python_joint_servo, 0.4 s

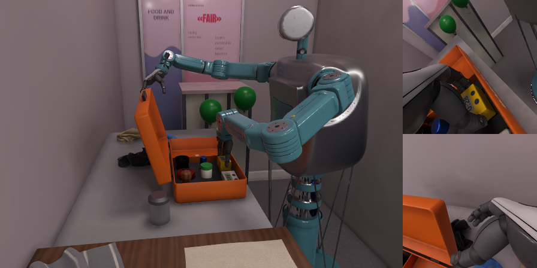R joints 94 48 -67 54 110 -73 23, 638 -314 1078, -17 71 -68, 97 0 -25, 71, tips 15 4 124, 21 90 125, 4 90 125. L joints 76 38 -86 117 77 -53 -14, 374 29 869, 0 0 -100, 0 100 0, 57, tips 15 -10 125, 21 -82 126, 4 -82 125. Torso joints 277. Base. Camera 626 1099 1340, -14 -94 -31, -99 15 0
right.servo_j([1.640, 0.845, -1.168, 0.937, 1.921, -1.271, 0.399])
right.gripper.move(0.071)
right.move_thumb(0.015, 0.004, 0.124)
right.move_index(0.021, 0.090, 0.125)
right.move_middle(0.004, 0.090, 0.125)
left.servo_j([1.322, 0.655, -1.501, 2.049, 1.352, -0.928, -0.238])
left.gripper.move(0.057)
left.move_thumb(0.015, -0.010, 0.125)
left.move_index(0.021, -0.082, 0.126)
left.move_middle(0.004, -0.082, 0.125)
torso.move(0.277)
base.move(0.000, 0.000, 0.000)

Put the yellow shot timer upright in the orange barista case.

right.gripper.move(0.070)
right.move_thumb(0.015, 0.005, 0.124)
left.servo_j([1.304, 0.651, -1.510, 2.034, 1.337, -0.916, -0.249])
left.gripper.move(0.042)
left.move_thumb(0.016, -0.027, 0.123)
left.move_index(0.021, -0.074, 0.125)
left.move_middle(0.004, -0.074, 0.124)
